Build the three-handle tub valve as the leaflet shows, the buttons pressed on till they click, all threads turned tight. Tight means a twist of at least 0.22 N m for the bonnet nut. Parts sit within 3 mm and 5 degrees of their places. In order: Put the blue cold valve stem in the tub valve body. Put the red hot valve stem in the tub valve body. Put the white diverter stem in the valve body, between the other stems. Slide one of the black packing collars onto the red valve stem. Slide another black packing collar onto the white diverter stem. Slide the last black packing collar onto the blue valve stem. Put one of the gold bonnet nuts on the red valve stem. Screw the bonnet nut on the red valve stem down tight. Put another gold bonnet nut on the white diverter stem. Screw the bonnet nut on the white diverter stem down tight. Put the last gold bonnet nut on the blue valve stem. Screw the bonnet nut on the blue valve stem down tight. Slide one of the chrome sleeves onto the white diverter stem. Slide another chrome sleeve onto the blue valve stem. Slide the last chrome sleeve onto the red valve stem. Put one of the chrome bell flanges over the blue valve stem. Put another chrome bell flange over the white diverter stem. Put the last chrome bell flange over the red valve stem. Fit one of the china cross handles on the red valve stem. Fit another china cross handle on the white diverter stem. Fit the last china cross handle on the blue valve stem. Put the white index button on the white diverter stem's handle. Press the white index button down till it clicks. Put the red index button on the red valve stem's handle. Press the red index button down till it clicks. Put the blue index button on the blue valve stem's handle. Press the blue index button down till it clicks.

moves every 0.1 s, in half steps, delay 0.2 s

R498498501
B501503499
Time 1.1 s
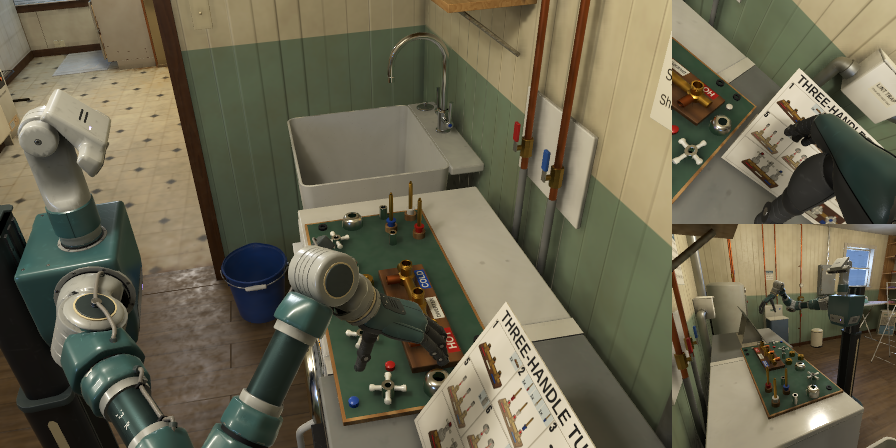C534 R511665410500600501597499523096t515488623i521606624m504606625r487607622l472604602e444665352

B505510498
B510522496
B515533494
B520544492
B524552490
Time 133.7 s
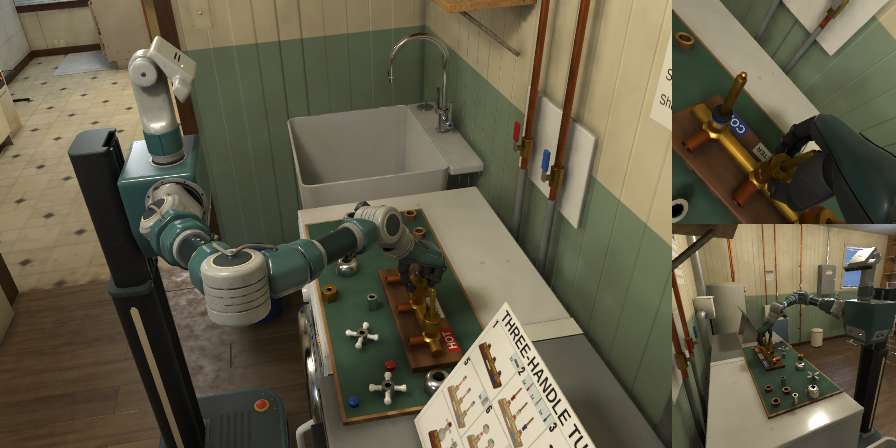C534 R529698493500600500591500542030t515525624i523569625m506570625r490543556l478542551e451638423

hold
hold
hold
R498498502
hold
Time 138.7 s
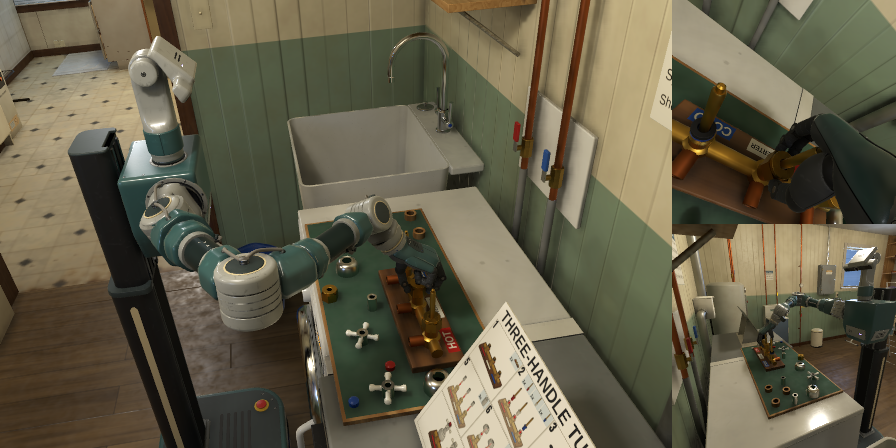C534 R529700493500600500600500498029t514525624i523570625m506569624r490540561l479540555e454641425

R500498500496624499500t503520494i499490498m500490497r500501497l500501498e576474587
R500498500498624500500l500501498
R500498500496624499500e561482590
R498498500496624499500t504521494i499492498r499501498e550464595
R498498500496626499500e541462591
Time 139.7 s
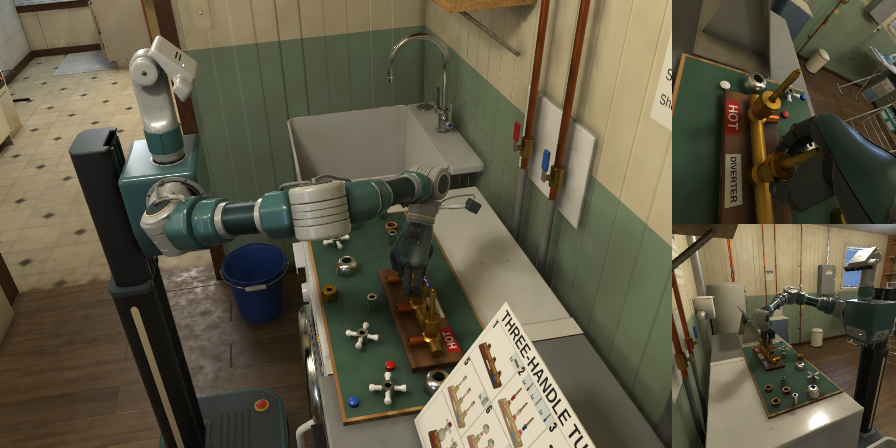C534 R529701494500600501450501413028t513525624i524568625m506567625r490542556l478542551e481631463

R498496498498568500500t500499500i500501500m500501500
R498496498498536500500t500499500i500501500m500501500r500499500
R498498498498498500500t501499500i500502500m500502500
R496498499498444500500t502499500i500503500m500502499
R496498499500402500500t503496500i500505500m500506499r500499502l501498502
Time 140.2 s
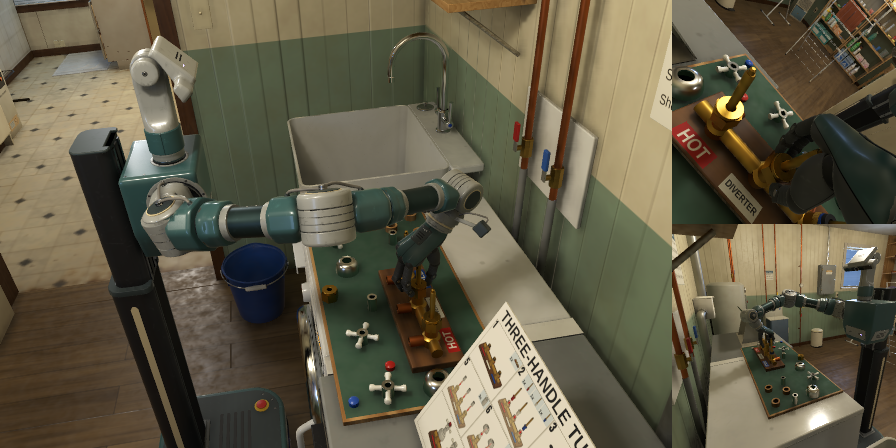C534 R529700494501600500410501457033t511522624i524570625m505570625r490542556l478542551e484636465

R496498501500382500500t503496500m501506499r500499506l500499503e488470488
R498498502500380500500m501504500r500499506l501498506
R498498502498378500500t501499500m501501501l500499503
R498500500500380500500i500501500r500500502l501498503
R496500499500380500500r500500502l500499503e459480437
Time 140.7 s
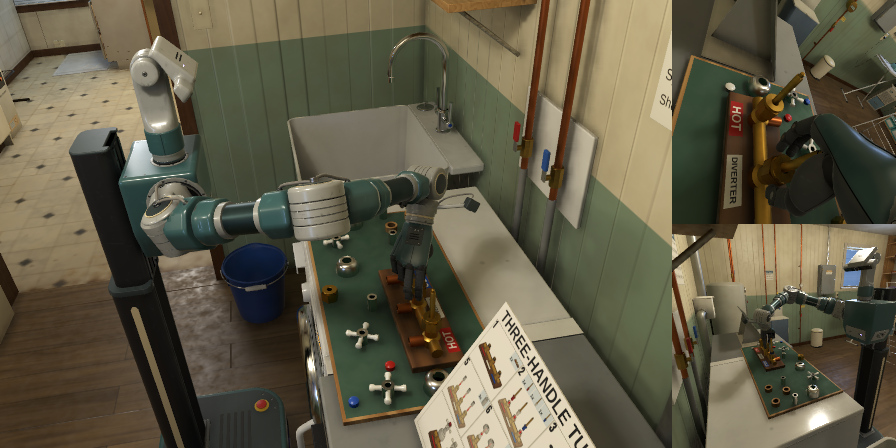C534 R529700493500600500474500403043t515517624i524575625m506576625r490540562l479540555e481630462

R498500502500380500500r500500502l500499504
R497498504500378500500r500500502l500500502
R497500504500380500500r500500502l500500501e438534401
R498498502502380500500
R500500502502382500500t500504500i500496500m500495500
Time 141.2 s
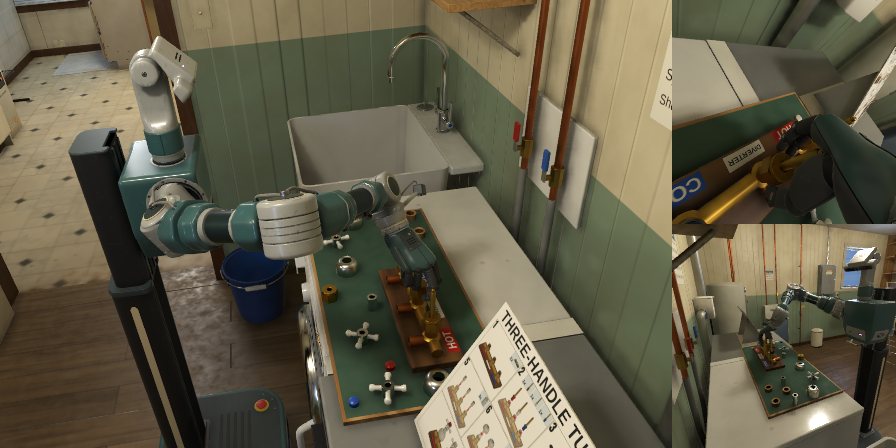C534 R529700493500600500571500429043t515517624i524576625m506576625r490540565l478539559e470627446

R500498502502386498500t500505500
R500498502502396498500m500495500
R500498502502412498500t500504500i500496500m500496500e457520463
R500498502502432498500t500504500i500501500m500497500
R500498500502460498500i499500500m500498499
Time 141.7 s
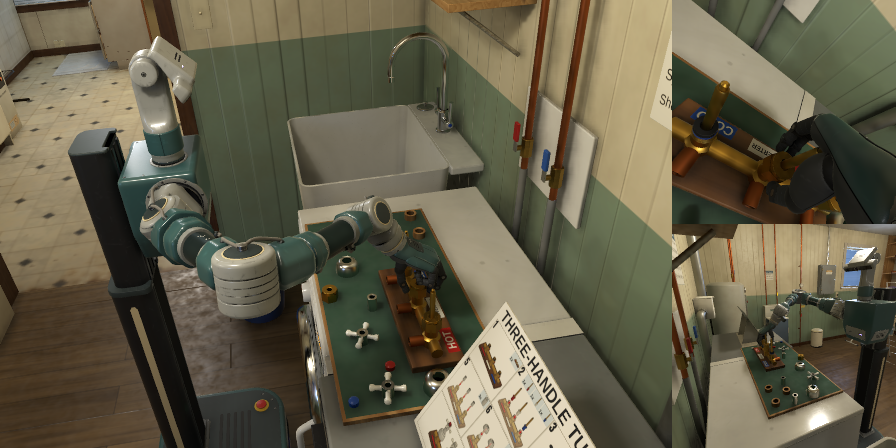C534 R529700493500600499598500518035t515522624i524573625m506571625r490540566l478539559e454636426

Rt500512498i499496500m500495498r500500498l501501498
R500498500t500520495i499491499m500491497r500500497
Rt500521494i499491498m500491497l501501497
Rt500523494i499490498m499489497r500500497
R500500500500518502500r500500497l500500498e504508501
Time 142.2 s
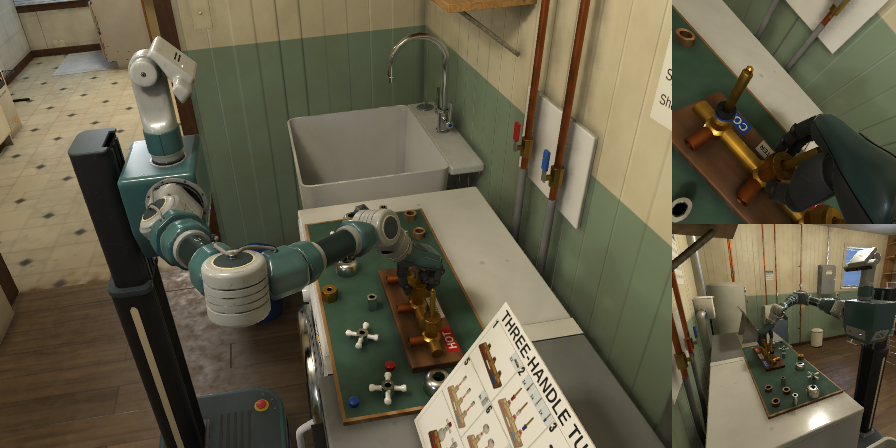C534 R529700493501600500591499542031t516523624i523570625m507569625r490540563l479540558e451638423

R500500500498552502500l500500498e517520507
R500500500498582502500t500521494r500500497l500500498e532528515
R498500498498604500500t500519495i499492498m500490497l500501498
R498500498498616500500t500517495i499494498m500491497r500501497l500501498
R498500498498622500500t499516496m500492497l500501498
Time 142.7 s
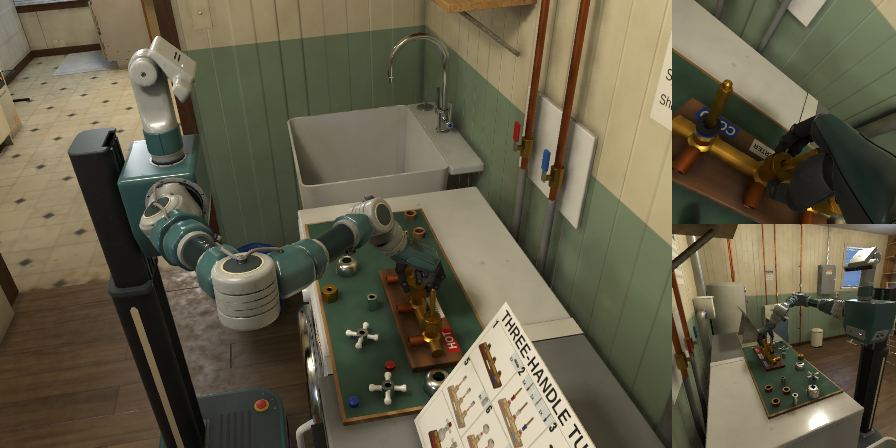C534 R529700494500600500600500505030t516524624i524569625m506568625r490540560l479540554e454641424

R498500498498622500500t499515497i499495499m500493498l500501498e576474585
R498498498498622500500t500518496i499494499m500492498r499501499
R498498498498622502500t500521494i499493498m500491497e565484591
R496500497498622502500m500492497r500501499e553470591
R496500497498622502500t501519495i499495499m500493497r500501499e543460592
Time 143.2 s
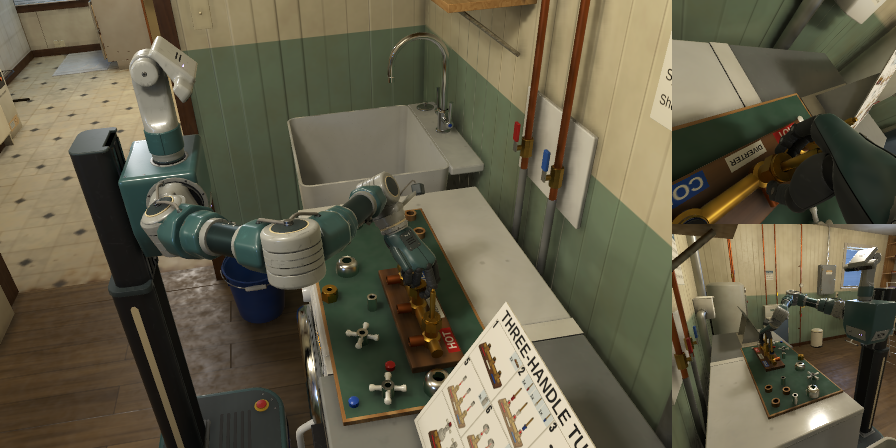C534 R529700494501600501556500417031t515522625i524568625m506568625r490542557l478542551e471637441

R496498499498624502500t502518496e534468584
R496498499500624502500t502520495r500501499e528492567
R496498499500622500500t502521495
R496498499500620500500t502517496i499496499m500494498
R496498499500602500500t501506499i500499500m500498499
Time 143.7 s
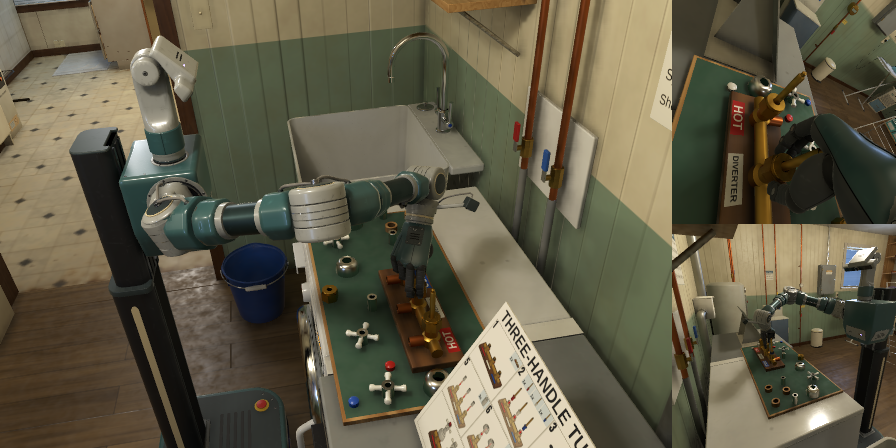C534 R529701494500600500456500410031t514522624i524568625m506568625r490543556l478542551e481631462

R496498501500580500500t501499500i500501500m500501500
R496496501502546500500t501498500i500502500m500501500
R497498504502516500500t500498500i500503500m500502500e501500506
R497498504502462500500t500498500i500503500m500502500
R497500504500414500500t500496500i500505500m500506500r500499501l500500501
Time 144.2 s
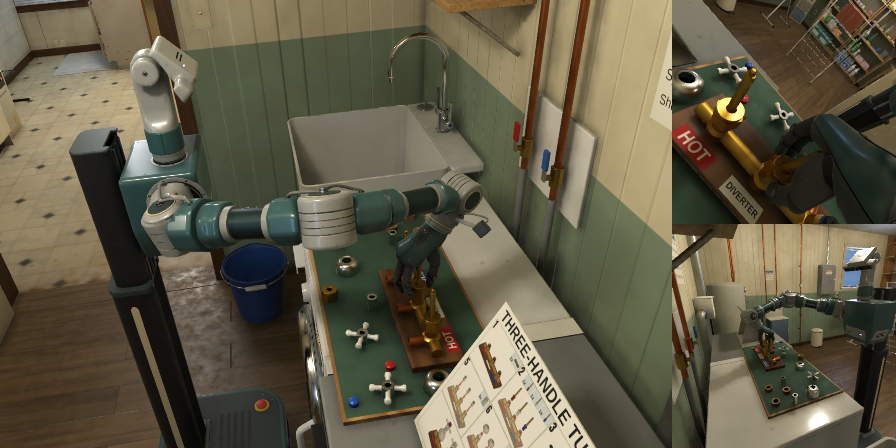C534 R529701493500600500410500457034t514520624i524569625m506569625r490543556l478542551e484637465

R498500502500386500500t501497500r500500503l501498503
R498498500500380500500i500503500m500504500r500499504l501498505
R498498500500380500500t501500500i500502500m500502500r500498507l500499503e475468464
R498498500500380500500l500500502
R498498502500380500500t500501500r500500503l500500502
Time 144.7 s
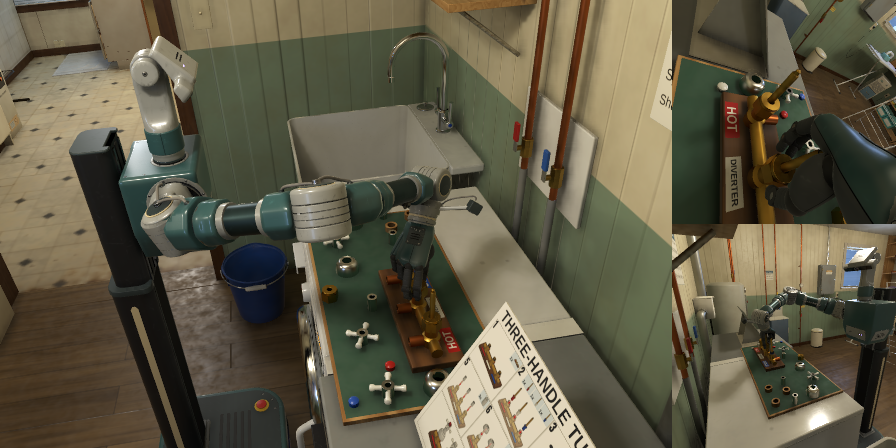C534 R529701493500600500466500406043t515517624i524575625m506575625r490542559l479540555e482632463

R498500502502380500500r500500502
R498500502502378500500r500500502l500500502e446494419
R498500502500378500500l500500502e440522406
R497498504500380500500
R498500502502382500500t500502500i500498500m500498500r500500501l501499502
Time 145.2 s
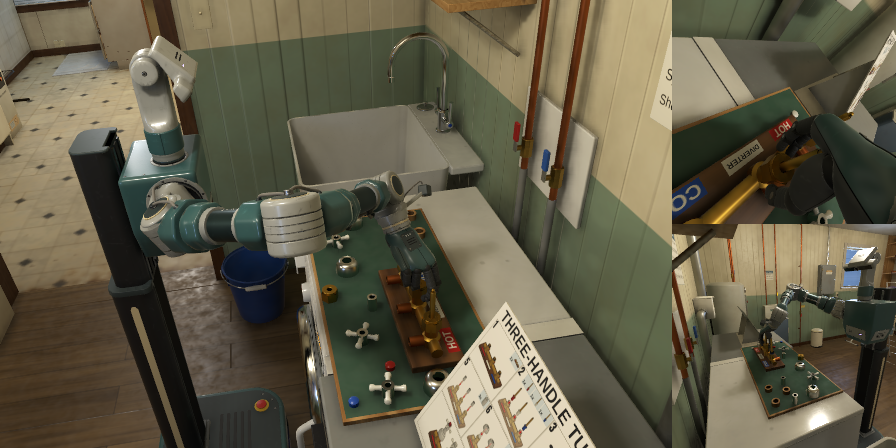C534 R529701493500600500565500424043t515518624i524576625m506576625r490540565l478540558e471627447

R500498502502384498500t500505500i500496500m500495500
R500498502502390498500m500495500
R500496502502404498500t500505500i500496500m500495500
R500498502502422498500t500504500i500496500m500499500e468520473
R500498502502448498500t500501500i500499501
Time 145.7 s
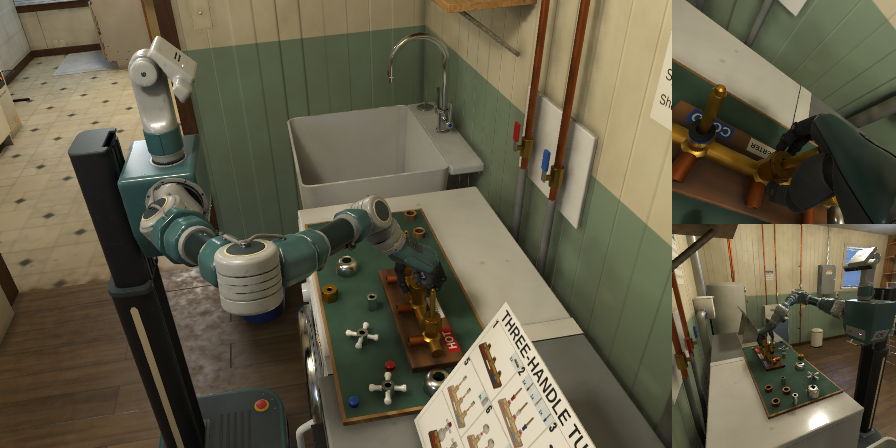C534 R529701493500600499599500512035t515522624i524572625m506572626r490540566l479539560e455636427

Rt500507498i499497499m500496498r500500499l500500499
R498500500500514500500t501516496i499493498m500492497r500500497l500500497e500508498
R498500500500556502500t501521494i499490497m500490497e515518506
R498500500498584500500r500500497l501500497e532524517
R498500500498604500500t502520495i499490498m499490497r500500497l501501497
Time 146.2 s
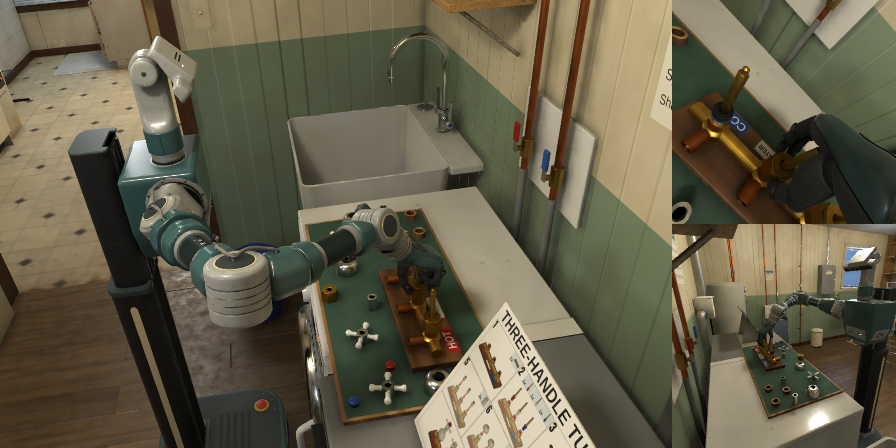C534 R529701493500600500594500534031t515524624i524571625m506570625r490540564l479539558e451639423

R498500500498614500500
R498500500498622500500r500500497l500500498
R498500500498622500500r500500497l500500498e576480583
R498500500498622500500
R498498500498622502500t502521494r499501497l500501498e563486589
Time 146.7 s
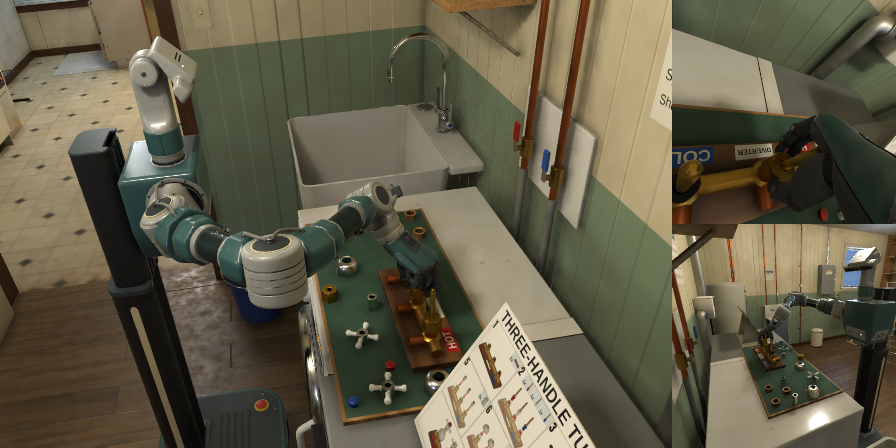C534 R529701493500600500583500445030t515524624i524570625m506569625r491540560l479539554e464639433

R496500499498622502500e552468593
R496498499498624500500e541460589
R496498497498624500500e532470580
R498498498500624500500r500501499l500501499e526492565
R498498500500622500500
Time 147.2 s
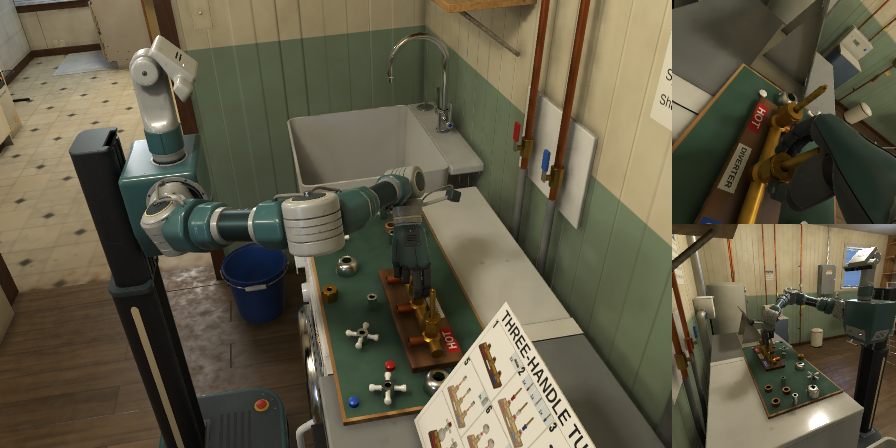C534 R529701494501600500494500400030t514524624i524569625m506569625r490541557l479540552e479633455

R498498500500618500500t502516496i499494499m500494498
R498498500500600500500t501505499i500498499m500498499
R498498500500576500500t501499500i500501500m500501500r500499501l500499501
R498498500502544500500t501499500
R498498500502512498500t502498500i500502500m500501500
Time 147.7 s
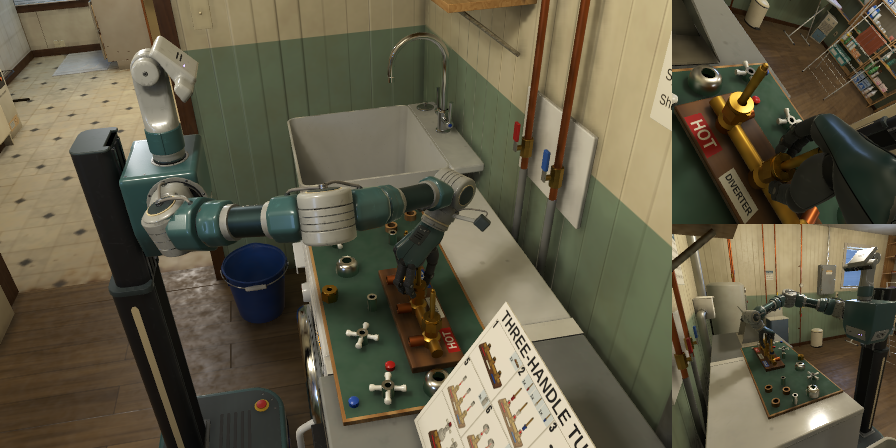C534 R529701494500600499416500446031t513523624i524570625m506570625r490542556l478541551e484636465

R498498502502458498500t501498500i500503500m500502500e497486504
R498498502500410500500t501496500i500505500m500505500r500500501l501500501
R496498501500384500500t501496500r500500504
R496498499500380500500t501498500r500499504l501499505
R498500500500380500500r500498504e475468464
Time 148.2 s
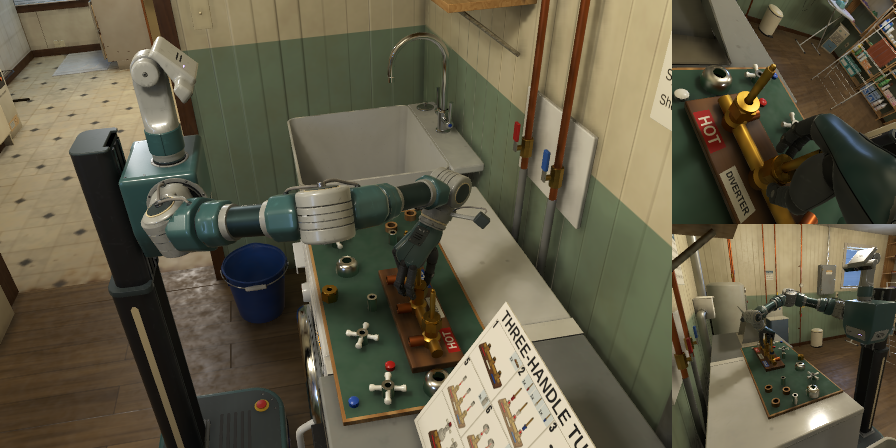C534 R529701493500600500433500426040t514519624i524574625m506574625r490541558l478540552e483634465

R498500502500380500500r500500505l500499503
R497498504500378500500l500500502
R498498502500380500500r500501503l500500502
R498498502500380500500
R498500502502380500500l500500502e440524406
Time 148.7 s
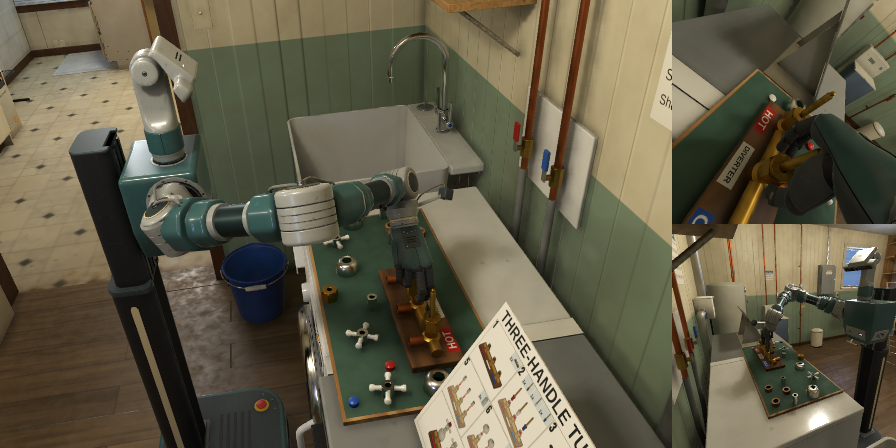C534 R529701493500600500530500405043t515518624i524575625m506576625r490540565l479539557e476627455

R498500502502378500500
R500500502502380500500t500503500i500498500m500498500
R500498502500386498500t500505500i500496500m500496500
R500498502502392498500m500496500
R500498502502406498500t500504500i500496500m500496500
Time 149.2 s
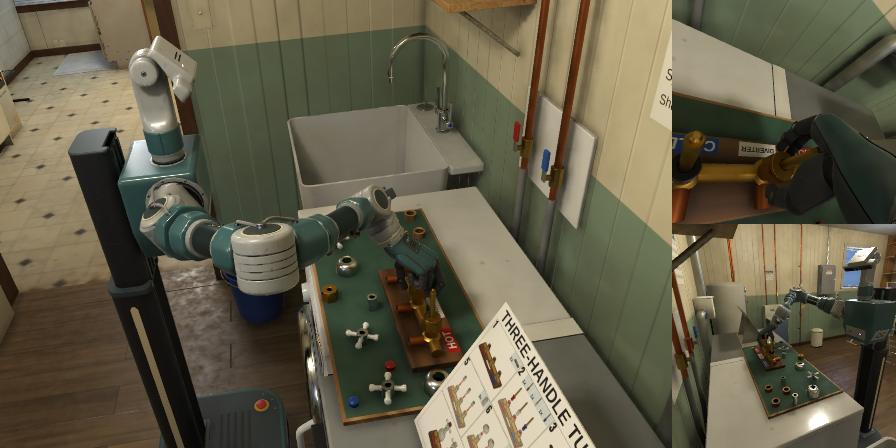C534 R529701493499600500597500477041t515519624i524574625m506575625r490540566l478539560e461632433

R502498500502424498500t500499500i500496500m500496500
R502498500502452498500t500501500i500501500m501500500
Rt500508499i500498500m500497499r500500499l501500499
Rt501512497i499497499m500496498r500500497l501500497
R496498501500500500500t501509498m500496499
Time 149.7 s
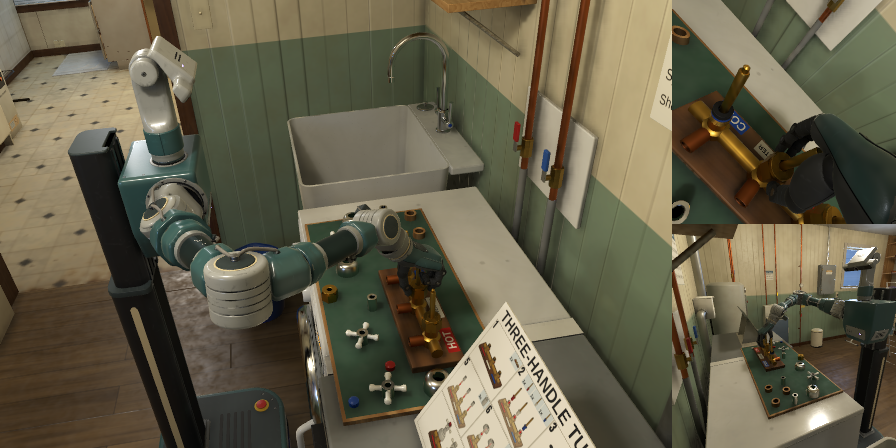C534 R529701493501600500591500541034t515522624i524571625m506571625r490540566l478539560e451639423

Rt501510498i499495499m500494499r500500497
Rt501512497i500494499m500493498r500500497l501500498
R497498504500510500500t501514497i500493499m500492498l501500498
R495500503500542502500r500500497l500500498e511508506
R496500501498572502500t501515497m500492498r500500497l500500498e526520514
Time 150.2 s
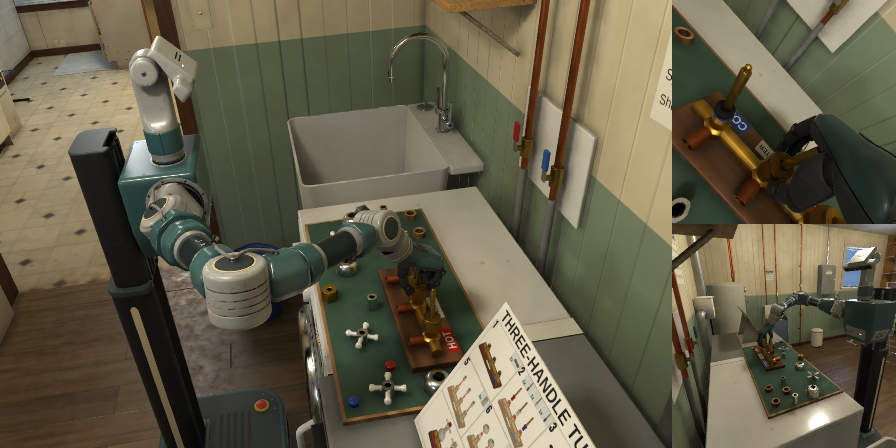C534 R529701493501600500591499541030t515524624i524569625m506570625r490540562l479539556e451639423

R498500502498596502500t503517496i499492498m500491497l500500498e544520527
R498500502498612500500t504519495i498491498m500490497r500501498l500501498
R498500502498620500500i498490498r500501498l500501498
R498500502498622500500i498491498e578474583
R500500502498624500500t504518495m500492497r499501499l500501499
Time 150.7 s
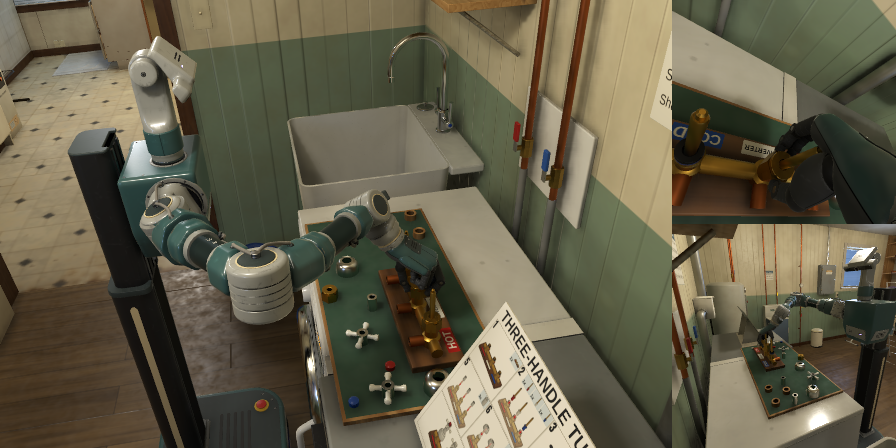C534 R529701493500600500596500471028t514525624i524569625m506568625r491540558l479540553e459641428

R500498500498624500500t504517496i498493498m500493498l500501499e569484592
R500500500498624502500t505516496m500494498r499501499e559480592
R500500500498624502500t505515496r500502499l500501499e546462594
R500498500498624500500i499495499m500495498e537468587
R500498500498624500500e531482576
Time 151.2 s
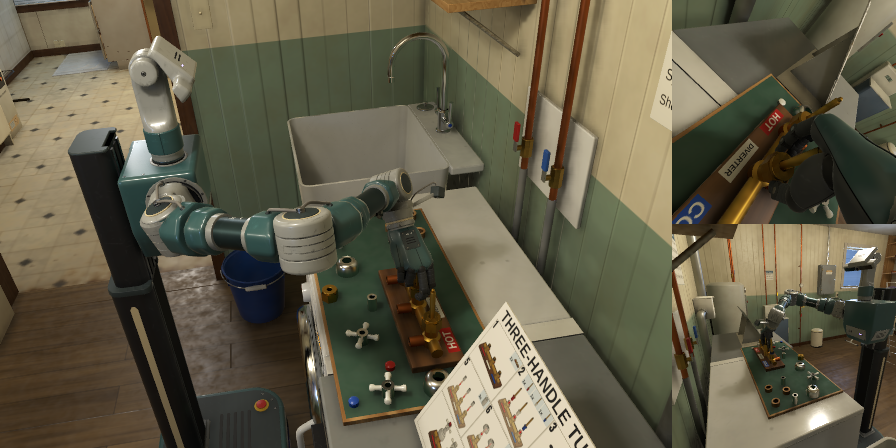C534 R529701494500600501524501403029t513524624i523568625m506568625r490541556l478541551e476636449

R500498498498624500500t506518496i499493499m500494498
R500496498498622500500m500493497
R500498498498608500500t503509498i500496499m500496499
R500498498498588500500t500499500i500500499m500499500e508518511
R498498498500558500500t500498500i500501500m500501500
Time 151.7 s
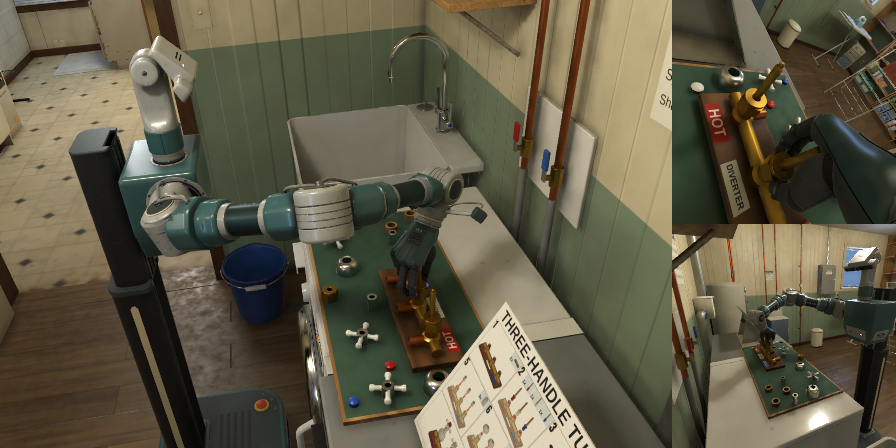C534 R529701494501600500429500430029t513525624i523569625m506568625r490543556l478542551e483634464

R498498498500528500500t501498500i500502500m500501500
R498498500500480500500t502498500i500503500m500502499
R498498500500428500500t502498500i500504500m500503500
R496498501500392500500t503496500i500504500m501505500r500499502l500499501
R496498501500380500500t502497500i500503500m501505500r500498506l501498505
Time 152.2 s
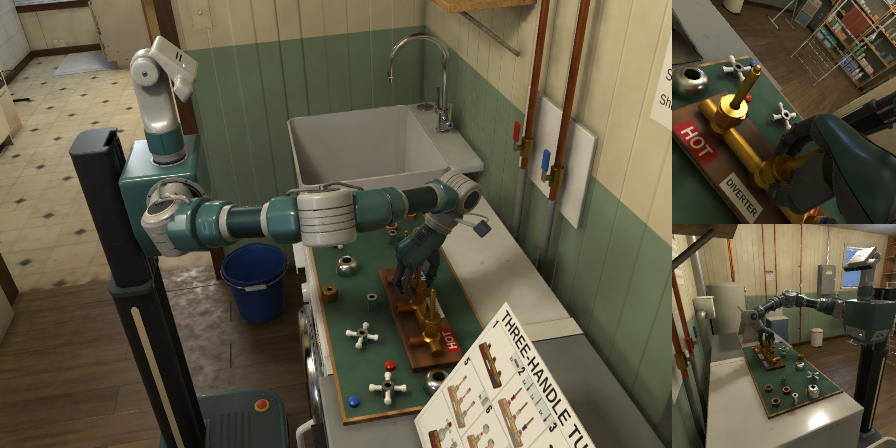C534 R529701493501600500415500447036t513521624i524571625m506572625r490543556l478542551e484636465

R496498501500380500500i500502500m500503500r500499505l500498504e478468470
R498498500500380500500r500499503l501498506
R498500500500380500500r500498503
R498500502500378500500r500498503l501499504
R498500502500378500500i500501500r500499503e449492423
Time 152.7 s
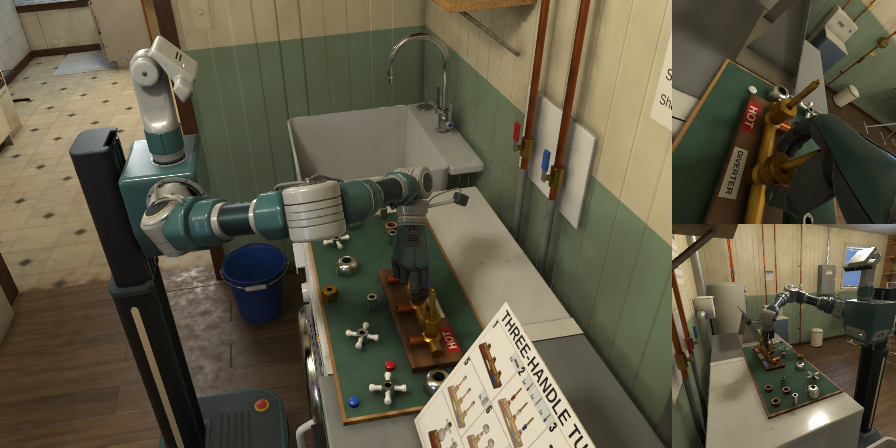C534 R529701493500600500501500400043t515517624i524575625m506576625r490541561l478539556e479629459

R497498504500380500500r500500502e443512412
R497498504500380500500
R500498502502380500500r500501502
R500498500502384498500t500505500i500496500m500496500
R498500502502390498500
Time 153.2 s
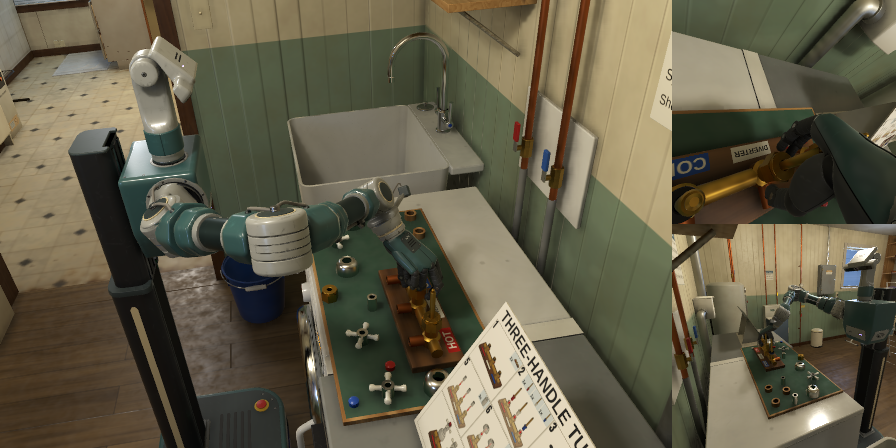C534 R529701493500600499587500451044t515517624i524576625m506576625r490539565l479539559e466629439

R498498502502400498500m500496500
R500498502502416498500t500504500i500501500m500496500
R502498500502438498500m500496500
R502500500502468500500t500504500i500498500m500499500r500500499
R500500502500502500500t501512497i499493499m500496498r500500497l500501498
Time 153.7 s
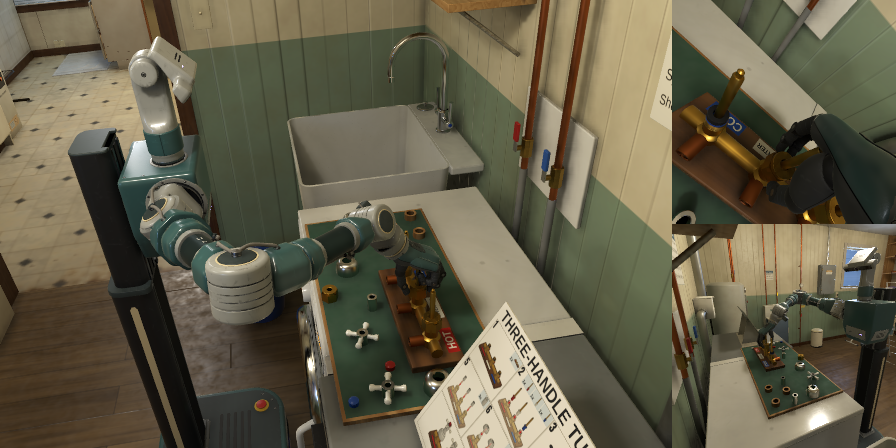C534 R529701493501600499594500533035t515522624i524573625m506571625r490540566l479539559e452638424

R498500502500544502500t502520495i499489498m500493497l501500497e512514504
R498498502500576500500r500500497l501500497e526528512
R500500502500600500500t503520495i499490498m500491498r500500497l501500497
R500498502498614500500r500500497
R500498502498622500500i499490498r500500497l500500498
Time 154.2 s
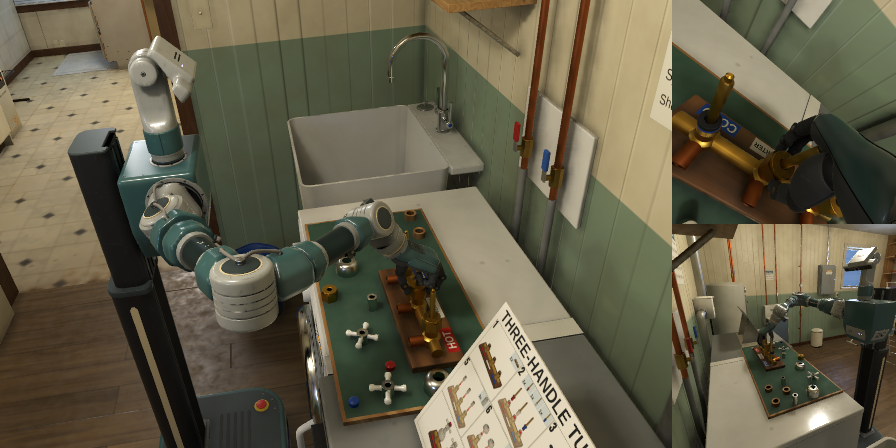C534 R529701493500600500600500509030t514525624i524570625m506569624r490540563l479539556e453641424

R500500502498624500500r500500497l500500498
R500498500498624500500t503521494l500500498e575480590
R500498500496626499500r500501497l500501498
R500498500496626501500e556472594
R500498498498624500500e545462592
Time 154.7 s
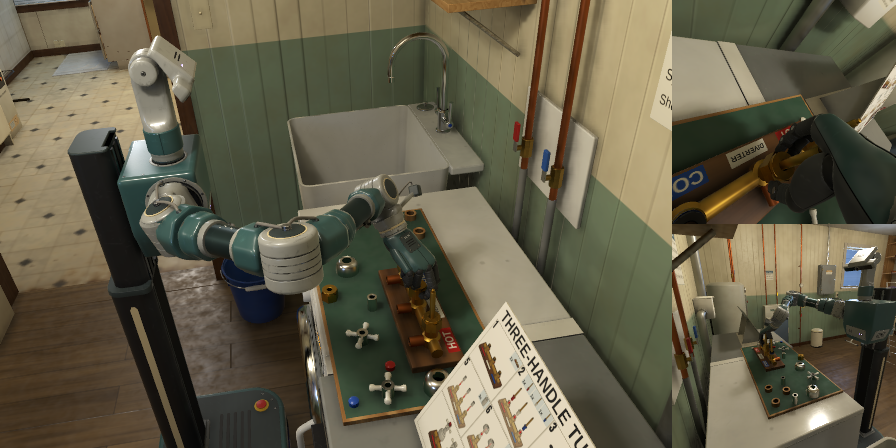C534 R529701494500600501560501420029t514524624i524569625m506567624r491540559l479539553e470638440

R500498498498624500500t505520495i499492499m500494498r499501499l500501499e536466584
R498498498496624499500e529484573
R500498498498626500500t505519495i499493498r499501499l500501499
R500496498498624500500t504517496i499494498m500495498
R498498498498608500500t502507499i499497499m500497499
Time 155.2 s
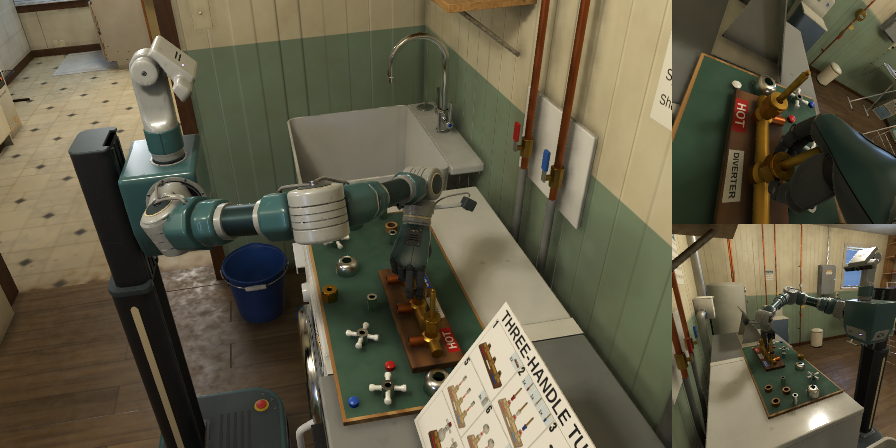C534 R529701494500600500461500408029t514524624i524569625m506567625r490541557l478541551e481632461

R498498498498586502500t500499500i500500501m500499500
R498496498498554500500i500501500m500501500l500499501e505510505
Rt501499500i500502500m500502500r500500501
R496498499498476500500t502499500i500503500m500502500
R496498499500424500500t502497500i500504500m500503500
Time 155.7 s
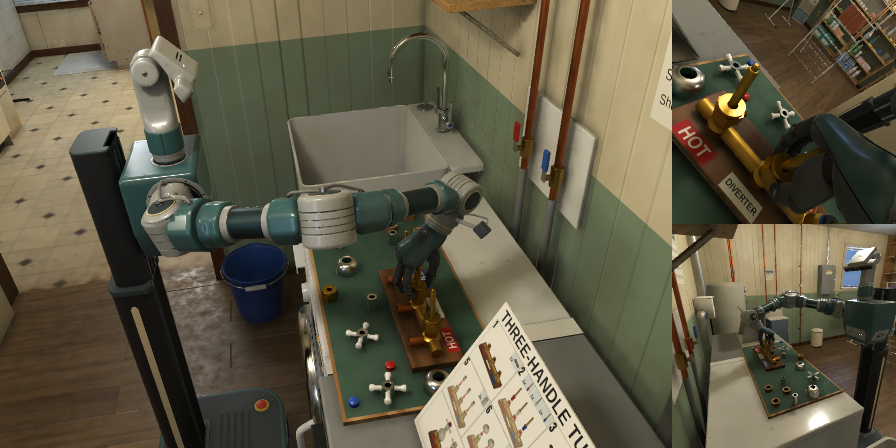C534 R529701494500600500410500456033t511521624i524570625m506569625r490542556l478541551e484637465

R496498501500390500500t503496500i500504500m500506500r500500503l500500502
R496498501500380500500t502497500i500503500r500499504l501500503e483468481
R498498502500380500500t502499500i500502500l501499503
R498498500500380500500r500498504l501498503
R498498500500380500500t500501500r500498503l501498503
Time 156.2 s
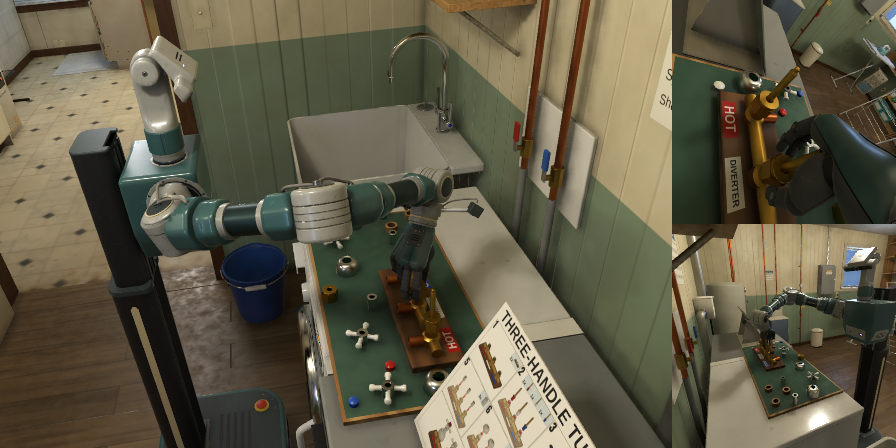C534 R529701493500600500463500407043t515517624i524575625m506576625r490541560l478540554e482632463

R498500500500380500500r500499503e458482433
R498500502500380500500r500500502
R497500504500378500500l500500501e441516408
R497500504500378500500r500501502
R500498502502380498500l500501501
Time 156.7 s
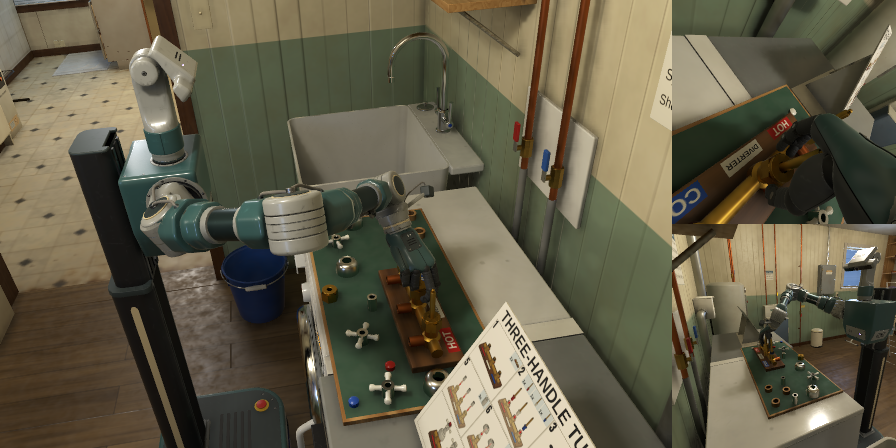C534 R529701493500600500561500421043t515518624i524576625m506576625r490539564l479538558e472627448

R500496502502384498500
R498498502502390498500l500501501
R500498502502398498500t500505500i500495500m500495500
R500498500502408500500
R502498500502426500500t500505500i500495500
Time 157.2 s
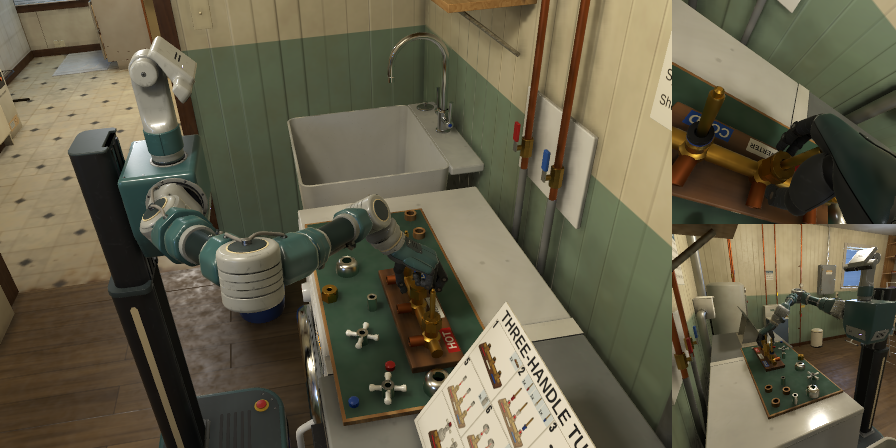C534 R529701493500600499600500509043t515518624i524576625m506576625r490540566l478539559e456635427

R500500500502456498500t500504500i500499500m500495500
Rt500505499i500498499m500498499
Rt501513497i499494498m500495498r500500497l501500498
R500498502500500502500t502518495i499491498m500494497
Rm500494498r500500497l501501497
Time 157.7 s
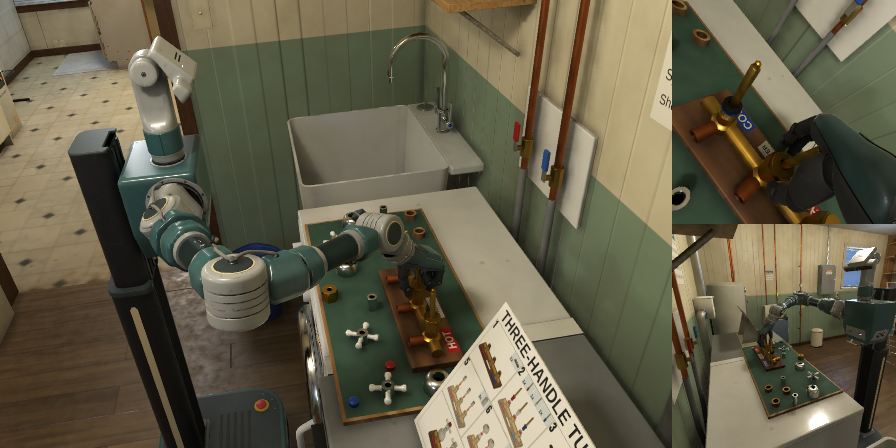C534 R529701493501600500586499550033t515522624i524571625m506570625r490540566l478539559e450640422

R499498504500500500500t502520495i499490498m500493498r500500497
Rm500493498r500500497l501500498
Rt502521495i498490498r500500497l500500498
Rt503522494i498489498m500493498r500500497l500500498
R497498504500524500500t504531489i498485496m500488496l500500498
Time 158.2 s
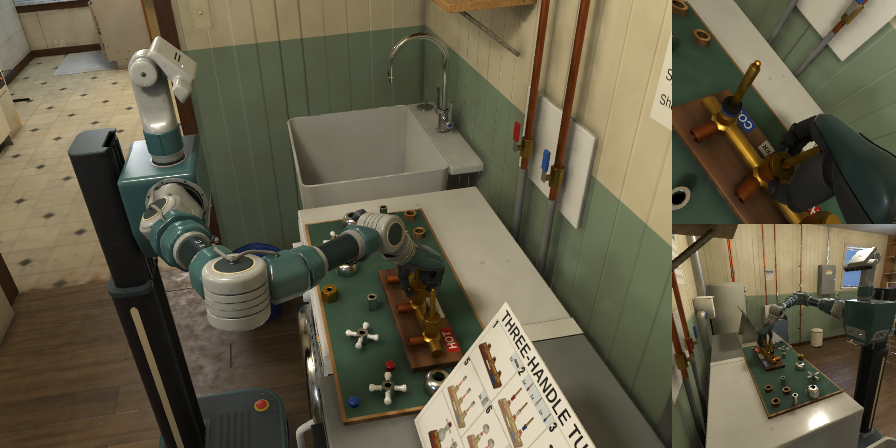C534 R529701493500600500586500551030t515524624i524569625m506568624r490540561l479540556e450640422

R498498502498556500500t504532488i498484495r500501497l500501498e508514501
R498498502498580500500t505534488i498482495m500486495l500501498e523526510
R498500502498596500500t505533488
R498500502500608500500r500501499l500501499
R500500502498618500500r500501499l500501499
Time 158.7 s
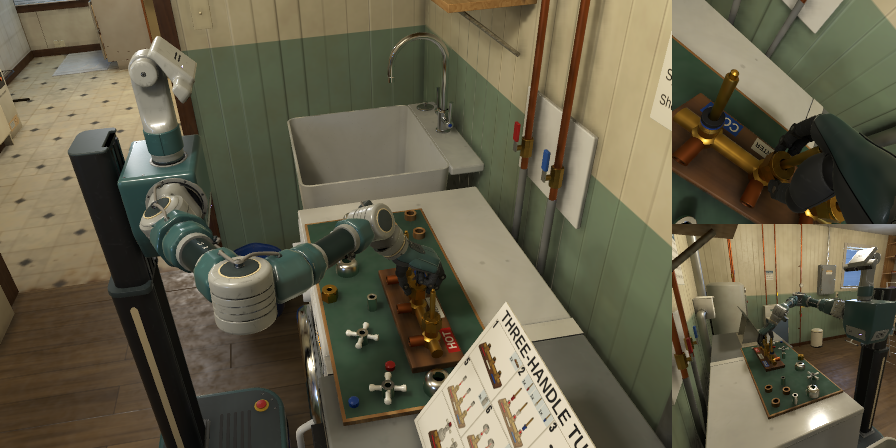C534 R529701493500600500599500515029t514525624i524569625m506567624r490541558l478541552e452642423

R500500502498622500500
R500500500498624502500e577476589
R500498500498624500500t506534487r499501499
R500498500498624500500e561478592
R498500500498622500500e549470590
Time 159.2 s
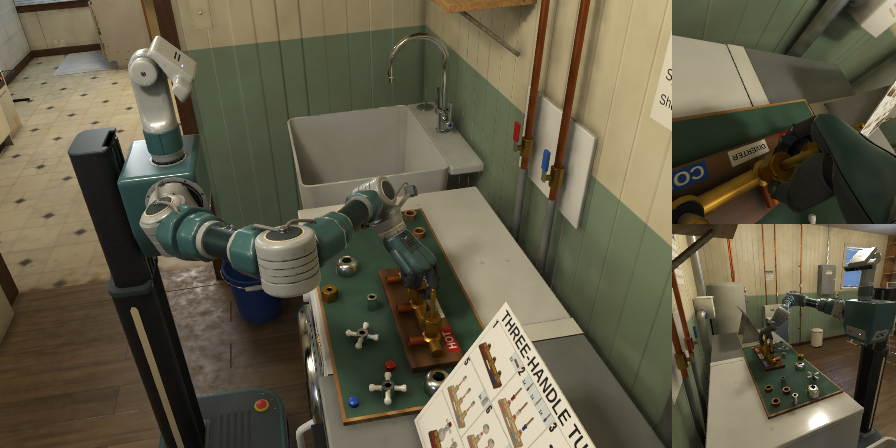C534 R529701493500600501566501425028t514524624i525568625m506567624r490542557l478542551e469639439

R500498498498606500500e535470576
R500498498498586500500e524484556
R498498498498570500500e518492543
R498498498498566500500e514490539
R498498498498566500500t509535487
